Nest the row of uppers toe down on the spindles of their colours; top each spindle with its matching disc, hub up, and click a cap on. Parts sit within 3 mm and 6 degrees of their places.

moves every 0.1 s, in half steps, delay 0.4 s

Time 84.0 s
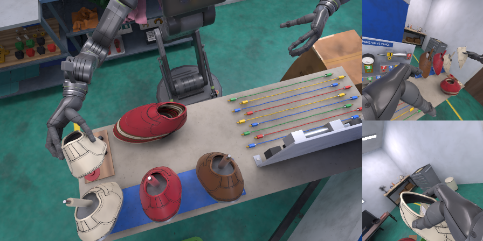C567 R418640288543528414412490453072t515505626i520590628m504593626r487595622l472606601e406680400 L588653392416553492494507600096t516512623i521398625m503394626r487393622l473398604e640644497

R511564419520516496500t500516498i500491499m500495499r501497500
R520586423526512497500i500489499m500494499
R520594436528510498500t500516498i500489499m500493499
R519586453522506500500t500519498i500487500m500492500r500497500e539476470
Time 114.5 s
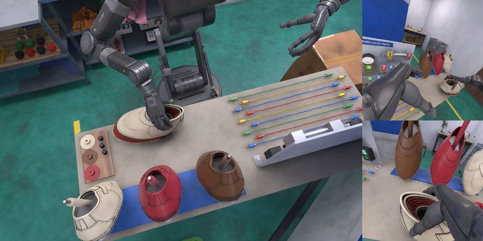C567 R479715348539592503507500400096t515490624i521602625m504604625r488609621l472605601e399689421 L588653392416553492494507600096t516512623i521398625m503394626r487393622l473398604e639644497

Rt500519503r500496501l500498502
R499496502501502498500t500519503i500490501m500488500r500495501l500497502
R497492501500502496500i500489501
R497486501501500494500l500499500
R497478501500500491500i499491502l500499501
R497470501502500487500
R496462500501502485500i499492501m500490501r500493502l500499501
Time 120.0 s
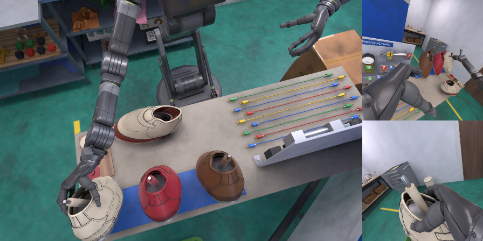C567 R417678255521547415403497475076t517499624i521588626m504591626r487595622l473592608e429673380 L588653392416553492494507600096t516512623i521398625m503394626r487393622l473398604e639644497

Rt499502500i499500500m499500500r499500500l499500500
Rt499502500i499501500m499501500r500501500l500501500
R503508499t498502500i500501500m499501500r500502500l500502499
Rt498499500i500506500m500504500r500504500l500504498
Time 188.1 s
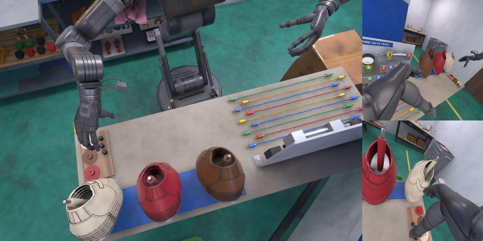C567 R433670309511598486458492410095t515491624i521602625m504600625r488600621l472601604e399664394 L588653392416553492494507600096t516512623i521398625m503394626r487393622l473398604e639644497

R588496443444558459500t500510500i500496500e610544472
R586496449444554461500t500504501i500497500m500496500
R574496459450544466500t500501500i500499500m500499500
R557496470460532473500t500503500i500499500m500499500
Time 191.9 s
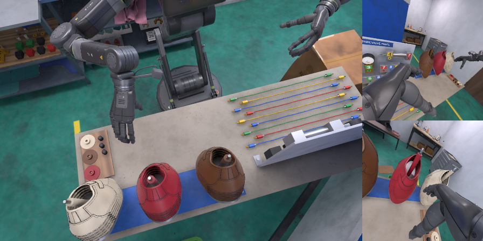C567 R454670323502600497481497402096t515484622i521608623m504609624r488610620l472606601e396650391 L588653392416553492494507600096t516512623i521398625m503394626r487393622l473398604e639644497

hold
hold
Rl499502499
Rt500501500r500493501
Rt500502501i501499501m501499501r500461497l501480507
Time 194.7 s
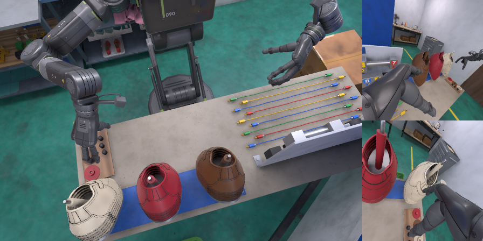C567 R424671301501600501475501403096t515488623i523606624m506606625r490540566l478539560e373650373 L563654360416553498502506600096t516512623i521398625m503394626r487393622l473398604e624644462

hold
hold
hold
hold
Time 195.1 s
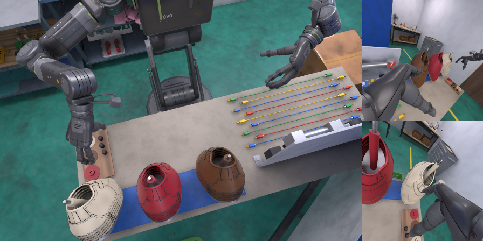C567 R425669304500600499475499403096t515488623i523606624m506606625r490540566l478539560e373650373 L565653362415553498502507600096t516512623i521398625m503394626r487393622l473398604e623643461

hold
hold
hold
hold
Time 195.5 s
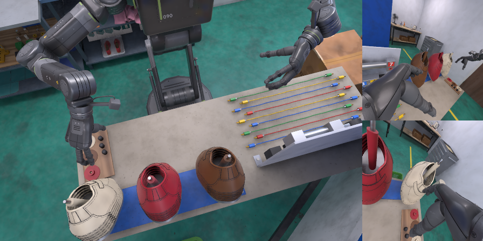C567 R424670302500600500474500403096t515488623i523606624m506606625r490540566l478539560e372650373 L563653360415553498502507600096t516512623i521398625m503394626r487393622l473398604e623644460

hold
hold
hold
hold
hold
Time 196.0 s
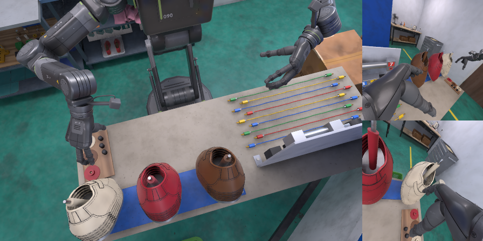C567 R424670302500600500474500403096t515488623i523606624m506606625r490540566l478539560e372650373 L564653360415553498502507600096t516512623i521398625m503394626r487393622l473398604e623644460

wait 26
R483528507502512496500t500510502i500496501m500496500
R463560515505526494500t500515502i500491501m500490500
R442594527506538492500t500516501i500488501m500487500
R429610534506544492500t500512500i500488500m500488500
R420620543504546496500t500511500i500489500m500488500
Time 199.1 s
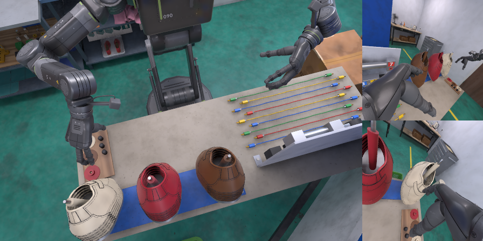C567 R423672303501600500472500404096t515489623i523605625m506606625r490540566l478539560e372650374 L564653360415553498502507600096t516512623i521398625m503394626r487393622l473398604e623644461

R419622547504546500500t500513500i500489500m500488500
R418620553503542504500t500509500i500489500m500488500
R417616555500538504500i500489500m500488500
R414610560498534508500t500503500i500496500m500495500
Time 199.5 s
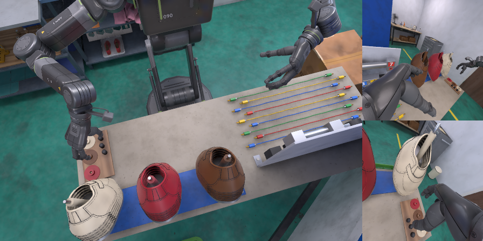C567 R411692309507600503447506416067t515507624i523589626m506590625r490540566l478539560e365651384 L564653360415553498502507600096t516512623i521398625m503394626r487393622l473398604e623644461

R416602561497530510500i500495500m500496500
R426586555496524507500t500503500m500498500
R440564544497518505500t501504499i500496499m500497499r500500499l501500499
R467534526498510504500t500501500i500499500m500499500l501500500
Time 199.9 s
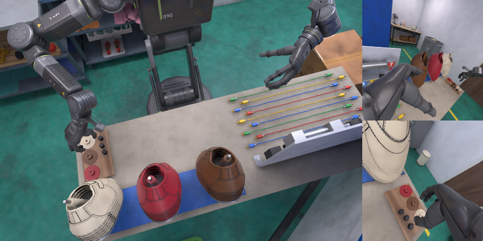C567 R394716320504600502426505433045t515516624i523577626m506576625r490540566l478539560e359648394 L564653360415553498502507600096t516512623i521398625m503394626r487393622l473398604e623644461

R488514510
hold
hold
hold
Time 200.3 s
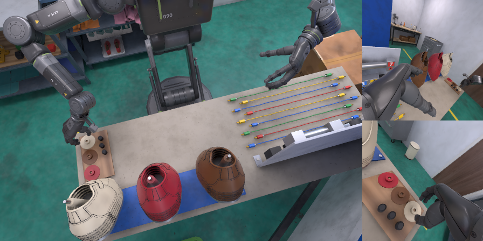C567 R382730329501600500418501443038t515520624i523573625m506574625r490540566l479539559e358645397 L564653360415553498502507600096t516512623i521398625m503394626r487393622l473398604e623644461

hold
R500498500
hold
R501498498
hold
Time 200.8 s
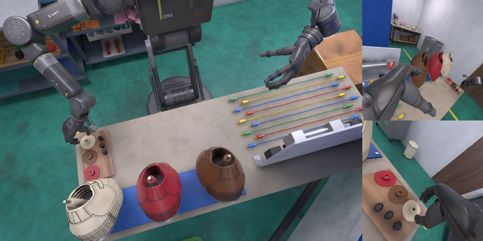C567 R382730329500600500418500443040t515519624i523574626m506574625r490540566l479539560e358646397 L564653360415553498502507600096t516512623i521398625m503394626r487393622l473398604e623644461

hold
R501524498
R501550498
R501556498
R501544498
R500526500
R500514500t500503500i500497500m500498500
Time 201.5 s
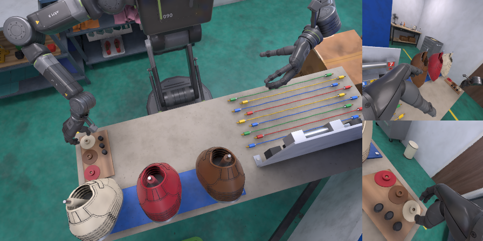C567 R382733329500600500418500443040t515519624i523574626m506574625r490540566l479539560e358649397 L564653360415553498502507600096t516512623i521398625m503394626r487393622l473398604e623644461

R500504500t500505500i500494500m500495500
Rt500505500
Rt500505500i500494500m500495500
Rt500504500i500494500m500495500
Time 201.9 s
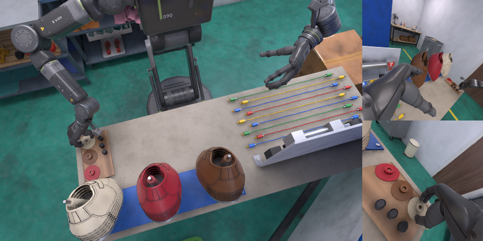C567 R382741328500600500418500443040t515519624i523574626m506574625r490540566l479539560e360653396 L564653360415553498502507600096t516512623i521398625m503394626r487393622l473398604e623644461

Rt500505500i500494500m500495500
Rt500505500i500494500m500495500
Rt500505500m500495500
Rt500500499i500499499m500495500
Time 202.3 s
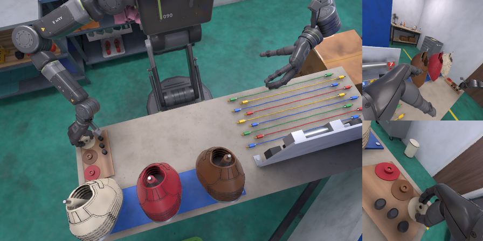C567 R382741328500600500418500443028t515525625i523567626m506569625r490540566l479539560e360653396 L564653360415553498502507600096t516512623i521398625m503394626r487393622l473398604e623644461

Rt500500499m500495500
Rt500502499i500497499m500500499
Rt501508499i500495499m500500499l500500499
Rt501512498i499494499m500498499r500500497l500500498
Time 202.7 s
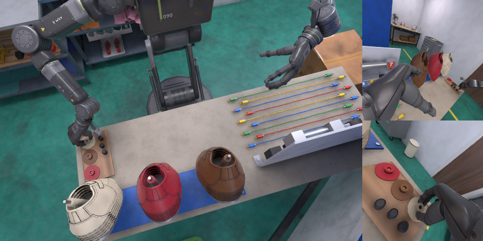C567 R382741328500600500418500443019t515528625i524563626m506562625r490540566l479539560e360653396 L564653360415553498502507600096t516512623i521398625m503394626r487393622l473398604e623644461

Rt501511498i499494499m500497499l501500497
Rt501509498r500500497
R501488498i499493498m500496499r500500497l501501497
R500476500r500500497
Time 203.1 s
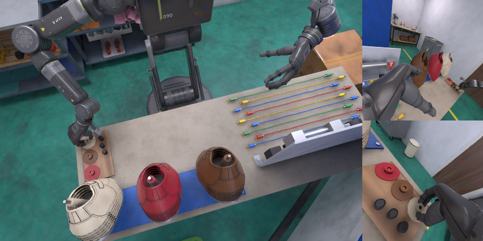C567 R382741328500600500418500443018t515528624i524563626m506561625r490540566l479539559e360653396 L564653360415553498502507600096t516512623i521398625m503394626r487393622l473398604e623644461

R501458498t502509498r500500497l500500498
R500448500t502510497r500500497l500500498
R500460500l500500498
Rm499497498r500501497l500501498
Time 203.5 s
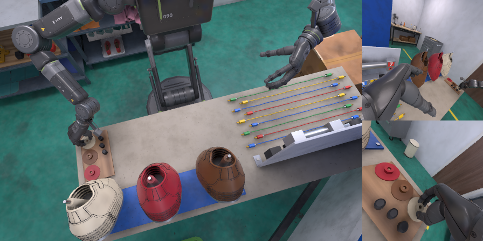C567 R382740328500600500418500443017t514529624i524563626m506561625r490540562l479539556e359652396 L564653360415553498502507600096t516512623i521398625m503394626r487393622l473398604e623644461

Rt502511498i499493498
Rm500496498l500501499
Rr499501499l500501499
R504482487499498502500t502512497
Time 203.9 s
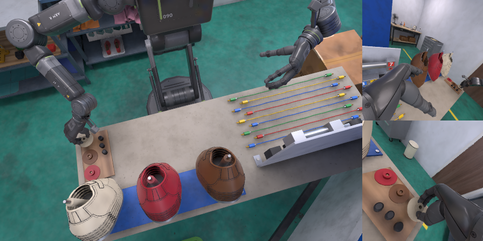C567 R382733329500600500418500443017t515529624i524562626m507560625r490540559l479540553e358647397 L564653360415553498502507600096t516512623i521398625m503394626r487393622l473398604e623644461

R513454464501494503500r500501499l500501499
R523420440503490504500i498492498r500502499e509500478
R529394423505484503500
R532376413505482503500
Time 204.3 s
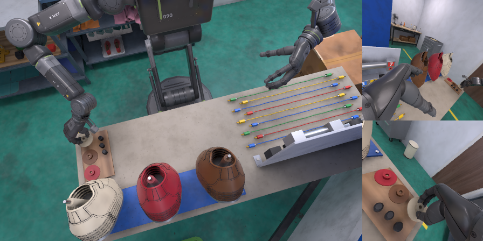C567 R382732328500600500418500443017t515529625i524562626m506560624r490541557l478541552e358647397 L564653360415553498502507600096t516512623i521398625m503394626r487393622l473398604e623644461

R535372412504480500500
R536368413501478498500
R534368419500478496500
R534364419498476495500
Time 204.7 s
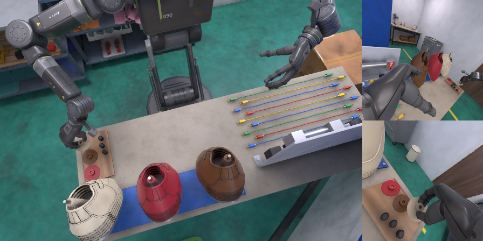C567 R385719318498600502421500438017t515529625i524563626m507560625r490543556l478542551e360648393 L564653360415553498502507600096t516512623i521398625m503394626r487393622l473398604e623643461

R536362419496476494500
R537364422495474493500
R538364423493474492500e554470428
R540368424492472494500
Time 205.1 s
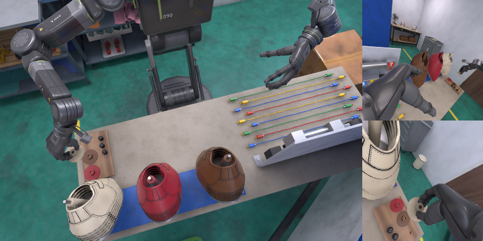C567 R393690300500600503432502426017t515529625i524563626m507560625r490543556l478542551e367651381 L564653360415553498502507600096t516512623i521398625m503394626r487393622l473398604e623643461

R544366421492472494500
R550384418493472496500
R559404409495470502500
R562440412498472508500
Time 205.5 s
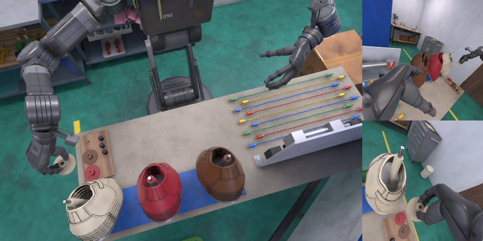C567 R400664284504600500447503416017t515529625i524563626m507560625r490543556l478542551e378646366 L564653360415553498502507600096t516512623i521398625m503394626r487393622l473398604e623643461

R554476427501478512500
R538500450501486512500
R517506475
R501504494499498502500
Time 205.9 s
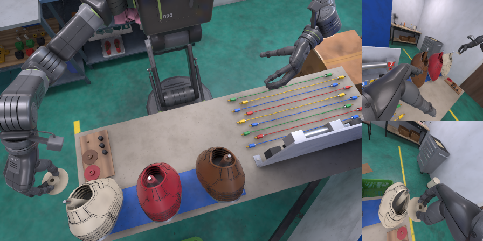C567 R411642267506600498465501406017t515529625i524563626m507560625r490543556l478542551e396634352 L564653360415553498502507600096t516512623i521398625m503394626r487393622l473398604e623643461

R495500502
hold
hold
hold
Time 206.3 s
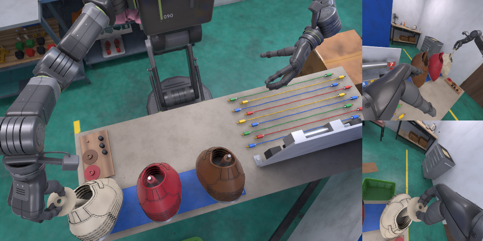C567 R417641258500600500473500404017t515529625i524563626m507560625r490543556l478542551e404630348 L564654360415553498502507600096t516512623i521398625m503394626r487393622l473398604e623643461

hold
R498498504
hold
hold
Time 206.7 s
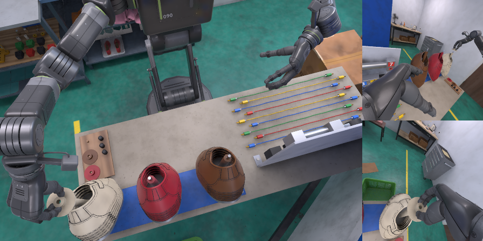C567 R417642258500600500473500404017t515529625i524563626m507560625r490543556l478542551e404631348 L564654360415553498502507600096t516512623i521398625m503394626r487393622l473398604e623643461

hold
R497504505
R497512505
R497514505
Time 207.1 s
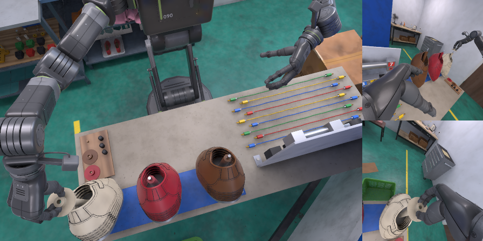C567 R417642258500600500473500404017t515529625i524563626m507560625r490543556l478542551e404631348 L564654360415553498502507600096t516512623i521398625m503394626r487393622l473398604e623643461

R496512503
R498508504
R498508504
R499510502
R499512502
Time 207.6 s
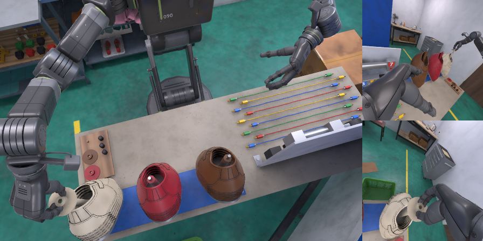C567 R417644258500600500473500404017t515529625i524563626m507560625r490543556l478542551e403633349 L564654360415553498502507600096t516512623i521398625m503394626r487393622l473398604e623643461

hold
hold
hold
hold
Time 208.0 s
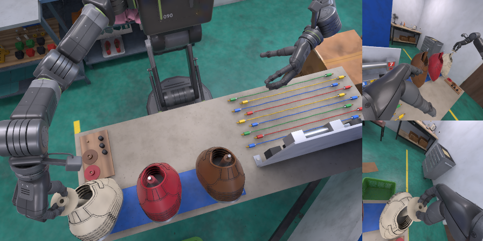C567 R417647258500600500473500404017t515529625i524563626m507560625r490543556l478542551e402634349 L564654360415553498502507600096t516512623i521398625m503394626r487393622l473398604e623643461

hold
R498496504
R497496505
hold
hold
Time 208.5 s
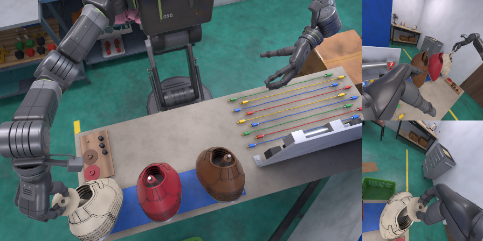C567 R417647258500600500473500404017t515529625i524563626m507560625r490543556l478542551e402635349 L564654360415553498502507600096t516512623i521398625m503394626r487393622l473398604e623643461

hold
R498508504
R498518504
R498522504
R496518503t500509498i499493498
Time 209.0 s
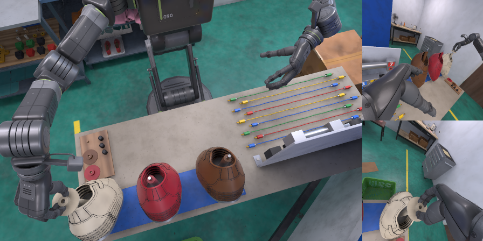C567 R417647258500600500473500404017t515530625i524563626m507560625r490543556l478542551e402635349 L564654360415553498502507600096t516512623i521398625m503394626r487393622l473398604e623643461

R496510503t500503499i500498499m500499499
Rt500499500i500501500m500501500
Rt500499500i500501500m500501500
Rt500498500i499502500m500502500
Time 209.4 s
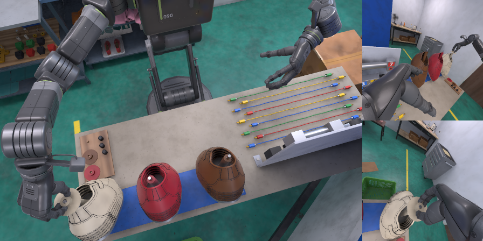C567 R417650258500600500473500404017t516530625i524563626m507560625r490543556l478542551e401637350 L564654360415553498502507600096t516512623i521398625m503394626r487393622l473398604e623643461

Rt500497500i499502500m500503500
Rt500495500i499506499m500506500r500499501l500499501
Ri500505499m500506500r500499502
Rt500498500i500503500r500498506l501498505
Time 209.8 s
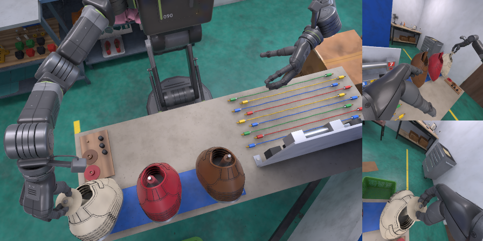C567 R416651259500600500473500404020t516528625i524565626m507562625r490543556l478542551e401638350 L564654360415553498502507600096t516512623i521398625m503394626r487393622l473398604e623643461

Ri501500500r500499504l501499504
Rt500501500r500497504l501499506
Rr500498503
Rr500499503l500499504
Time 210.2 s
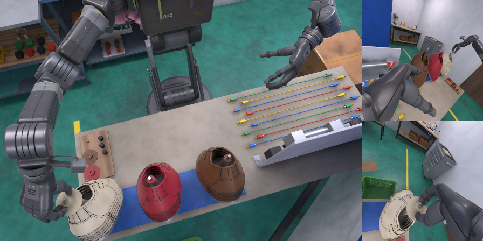C567 R416651259500600500473500404030t515524625i523570625m507568625r490542557l478541552e401638350 L564654360415553498502507600096t516512623i521398625m503394626r487393622l473398604e623643461

Rr500500502l500500502
Rr500500502l500500501
Rr500501502
R499486502t499498500i500502500m500503501
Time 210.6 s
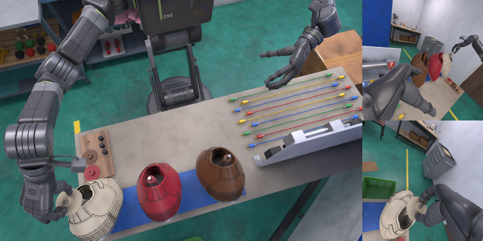C567 R416651259500600500473500404030t515524625i524570626m507569625r490539563l479539558e401638350 L564654360415553498502507600096t516512623i521398625m503394626r487393622l473398604e623643461

R499468502
R496450516t500495500i500504500m500505501
R488444538m500503500e476480508
R476466562504504497500e451496522
R463502575506510492500
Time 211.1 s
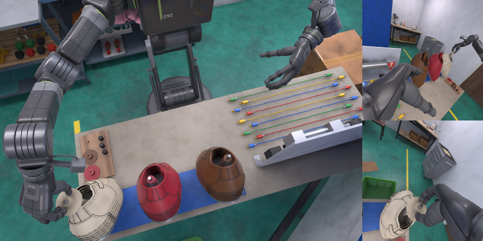C567 R416649258500600500473500404032t515523625i524571626m507571626r490540566l478539559e401636349 L564654360415553498502507600096t516512623i521398625m503394626r487393622l473398604e623643461

R456554574510516489500
R452602565512520490500
R456634552513522493500
R463650539511522496500
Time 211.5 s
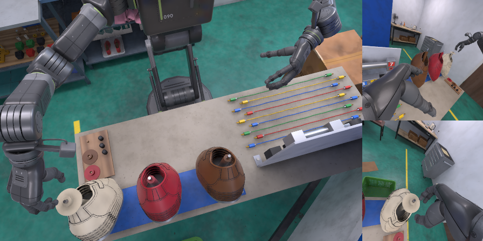C567 R413643268502600501470502404039t515520625i524574626m507574626r490540566l478539559e393636353 L564653360415553498502507600096t516512623i521398625m503394626r487393622l473398604e623644461

R466654532507522499500
R470654530504520502500e465548547
R470652530500520504500e467540548
R471652530496518507500
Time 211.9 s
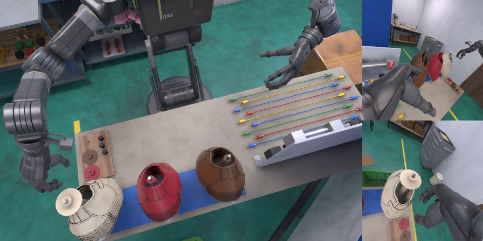C567 R404667279508599508457510410039t515519625i524574626m507574626r490540566l478539559e381648364 L564653360415553498502507600096t516512623i521398625m503394626r487393622l473398604e623644461

R472652533496518509500
R471650535493518510500
R474636534491516509500
R478614531490512506500
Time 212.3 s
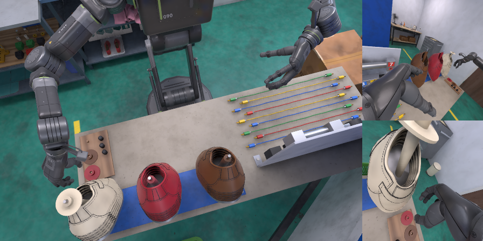C567 R398697285506600507445510417039t515519625i524574626m507574626r490540566l478539559e375657373 L564653360415553498502507600096t516512623i521398625m503394626r487393622l473398604e623644461

R487576522491506504500
R494536513
hold
hold
